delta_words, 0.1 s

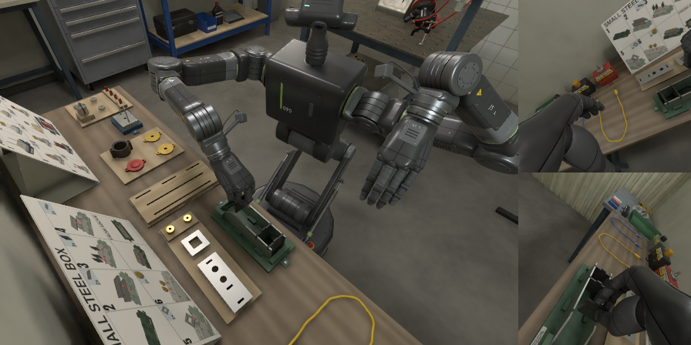R -19 619 462, 4 100 -3, 70 -5 -71, 0, tips 15 39 124, 24 54 125, 7 54 125, -10 43 56, -22 42 51. L 262 440 385, 0 100 0, 60 0 80, 96, tips 15 12 123, 21 -106 124, 4 -106 125, -13 -107 122, -28 -104 102. Base. Camera 1598, 3 75 67, 100 -4 0

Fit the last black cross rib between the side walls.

R left 1 down 1 tipaway 0t501511496i498495499m499495497r500499500l500500500 L right 0 tipaway 0 B500500500
